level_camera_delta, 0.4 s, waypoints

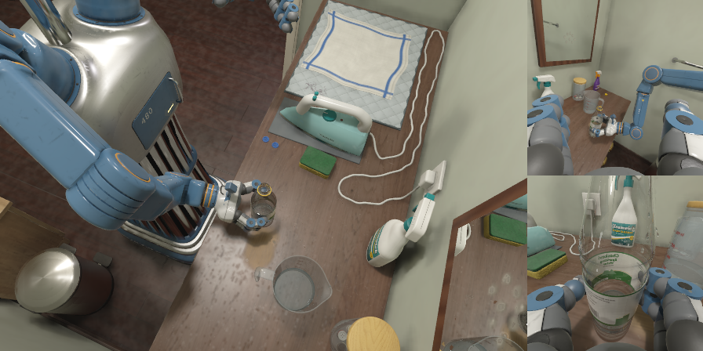R 9 797 285, 97 21 -15, -16 0 -99, 54, tips 0 -40 116, 16 36 118, -15 36 118. L -5 441 571, -1 7 -100, -95 -31 -1, 115, tips 0 72 116, 15 -71 117, -15 -71 117. Camera 880, 2 90 43, 100 -2 0

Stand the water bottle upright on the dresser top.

R498500500500500500508t500495500i500506500m500506500
